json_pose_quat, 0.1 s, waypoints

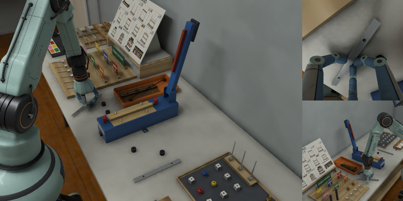R 277 287 2, 5 -9 -99, 49 -87 11, 12, tips 0 -23 133, 8 6 134, -8 6 134. Base. Camera 13 -769 863, 39 68 -62, 87 -49 0
{"arm": {"position": [0.277, 0.287, 0.002], "rotation": [0.051, 0.966, 0.252, 0.014], "gripper": 0.012, "thumb": [0.000, -0.023, 0.133], "index": [0.008, 0.006, 0.134], "middle": [-0.008, 0.006, 0.134]}, "base": [0.000, 0.000, 0.000]}

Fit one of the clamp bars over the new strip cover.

{"arm": {"gripper": 0.000, "thumb": [0.000, -0.014, 0.129], "index": [0.000, 0.000, 0.126], "middle": [0.001, -0.001, 0.126]}}
